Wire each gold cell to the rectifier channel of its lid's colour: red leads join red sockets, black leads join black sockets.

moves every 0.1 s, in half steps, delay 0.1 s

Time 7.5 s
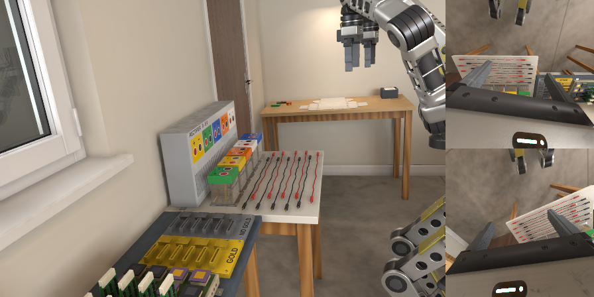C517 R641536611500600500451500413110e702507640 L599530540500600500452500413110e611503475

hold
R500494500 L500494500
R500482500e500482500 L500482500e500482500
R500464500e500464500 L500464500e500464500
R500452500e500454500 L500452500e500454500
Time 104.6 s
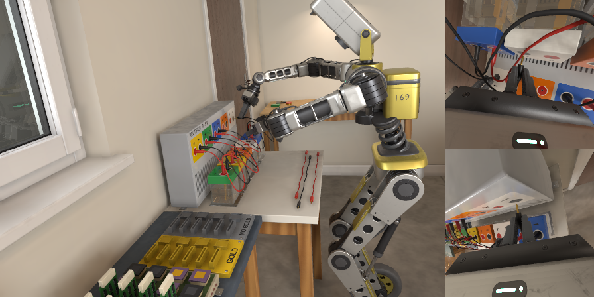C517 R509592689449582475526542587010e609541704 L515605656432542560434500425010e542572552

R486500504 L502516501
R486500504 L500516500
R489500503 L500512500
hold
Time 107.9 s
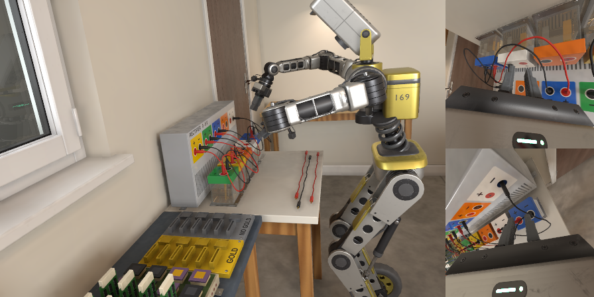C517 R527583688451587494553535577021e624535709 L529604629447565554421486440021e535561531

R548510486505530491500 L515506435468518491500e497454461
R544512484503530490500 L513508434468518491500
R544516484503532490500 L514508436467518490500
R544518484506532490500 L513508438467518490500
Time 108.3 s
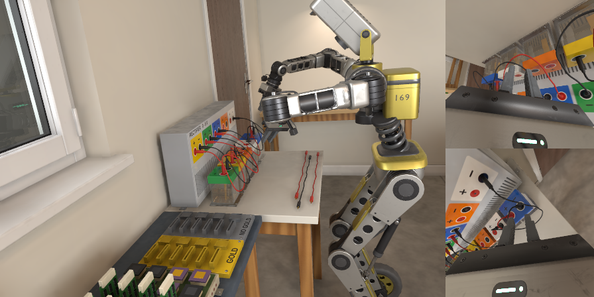C517 R537585685456590508571529564021e628533709 L533605615458580543413479455021e535551522

R542520483505532491500 L513510438468518491500
R542522480505532491500 L513512438468516491500
R543526481503532490500 L512514440467516490500
R545528482503530490500 L513514443467518490500
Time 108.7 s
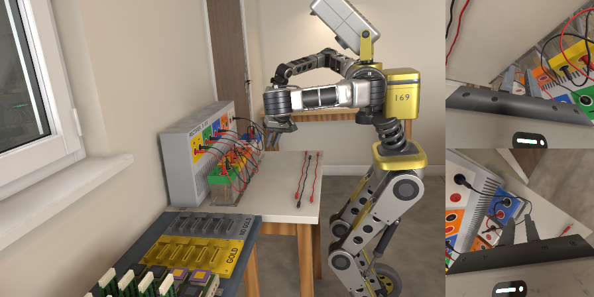C517 R547589682465592520586522546021e626532709 L536607601469591528407476472021e535546517

R543530481503530490500 L514516441468518491500
R543532481505532491500e473492491 L514518441467518492500
R543536481505532491500 L516520442467518492500
R544538480505532491500 L515520444468518491500
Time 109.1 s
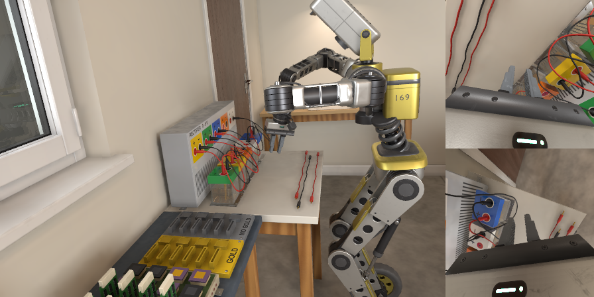C517 R556596678477593530595515526021e622531707 L539610589477597509403478491021e536543514

R547542479503532490500 L516522445467516490500e499492506
R547544479503532490500 L518524446467516490500e498494515
R549550480503530490500 L521528448468518491500
R549554480505530491500 L524532447468518491500
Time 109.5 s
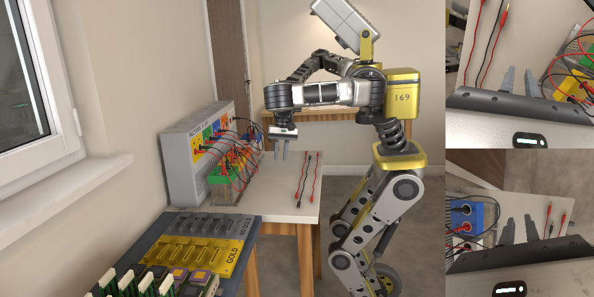C517 R566604673491593537600509503021e615532706 L542615577484598488401485508021e536542515

R553562478505532491500 L530538448468518491500
R554570479505530491500 L535540453468516491500
R551570481504526493500e464534486 L536538463474514494500
R542562483503520495500 L532534473480510495500
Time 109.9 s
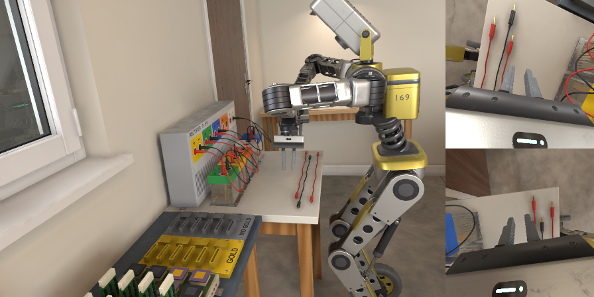C517 R577618669506591540598502481021e607538703 L548622566488594467403496523021e535546519

R529544489 L526526483490506497500
R520528493e501528503 L517518491
R509514496498500499500e509524508 L511510497
R504508500e509518505
